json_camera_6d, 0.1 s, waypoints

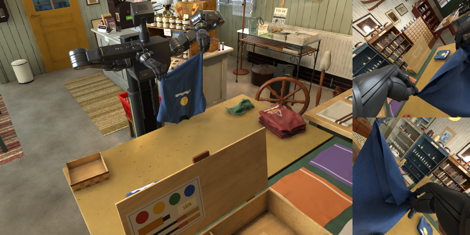R -82 -206 1402, 29 90 32, 69 3 -73, 0, tips 18 60 93, 17 72 108, 5 28 99, -11 57 103, -23 58 91. L 137 -360 1440, 10 95 28, -7 -28 96, 0, tips 10 -41 103, 18 -38 104, 3 -44 106, -11 -38 102, -23 -40 92. Base. Camera 888, -8 -85 -52
{"right": {"position": [-0.082, -0.206, 1.402], "rotation": [0.667, -0.427, 0.610, 0.686, 0.034, -0.727], "gripper": 0.000, "thumb": [0.018, 0.060, 0.093], "index": [0.017, 0.072, 0.108], "middle": [0.005, 0.028, 0.099], "ring": [-0.011, 0.057, 0.103], "little": [-0.023, 0.058, 0.091]}, "left": {"position": [0.137, -0.360, 1.440], "rotation": [-0.993, 0.112, -0.039, -0.069, -0.278, 0.958], "gripper": 0.000, "thumb": [0.010, -0.041, 0.103], "index": [0.018, -0.038, 0.104], "middle": [0.003, -0.044, 0.106], "ring": [-0.011, -0.038, 0.102], "little": [-0.023, -0.040, 0.092]}, "base": [0.000, 0.000, 0.000]}

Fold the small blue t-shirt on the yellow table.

{"right": {"position": [-0.081, -0.199, 1.404], "rotation": [0.667, -0.426, 0.611, 0.683, 0.023, -0.730], "gripper": 0.000, "thumb": [0.018, 0.070, 0.085], "index": [0.017, 0.060, 0.108], "middle": [0.005, 0.027, 0.099], "ring": [-0.010, 0.057, 0.102], "little": [-0.023, 0.058, 0.091]}, "left": {"position": [0.139, -0.353, 1.443], "rotation": [-0.993, 0.110, -0.036, -0.065, -0.273, 0.960], "gripper": 0.000, "thumb": [0.019, -0.074, 0.078], "index": [0.015, -0.019, 0.092], "middle": [0.005, -0.030, 0.099], "ring": [-0.010, -0.039, 0.102], "little": [-0.023, -0.040, 0.092]}, "base": [0.000, 0.001, 0.000]}
